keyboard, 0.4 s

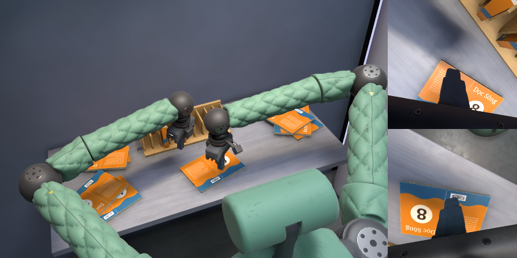R 24 977 907, 3 100 -2, -54 0 -84, 0. L -123 957 1004, -11 99 7, 59 1 81, 0. Base. Camera 1067, -5 66 75, 100 8 0

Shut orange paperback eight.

R> d14 f6 s15 e19 L> d50 f22 w36 i2 e17 j2
